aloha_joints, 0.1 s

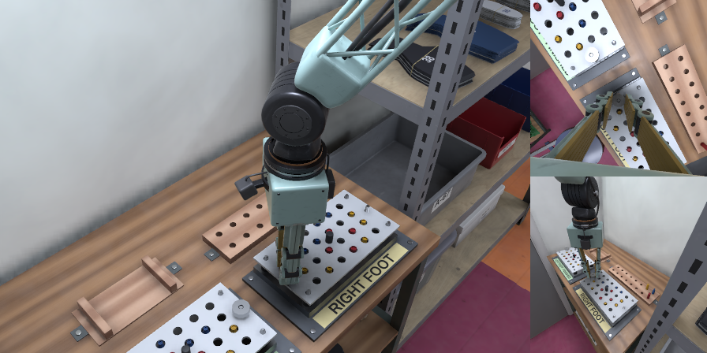R joints -44 52 95 0 34 160, 629 582 931, 0 0 -100, 90 -44 0, 28. Torso joints 238. Base. Camera 153 950 1688, 61 -41 -68, -54 -84 1
[-0.770, 0.900, 1.652, 0.005, 0.591, 2.795, 0.16, 0.238, 0.000, 0.000, 0.000]

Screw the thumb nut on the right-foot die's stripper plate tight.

[-0.771, 0.898, 1.651, 0.005, 0.594, 2.799, 0.12, 0.239, 0.000, 0.000, 0.000]
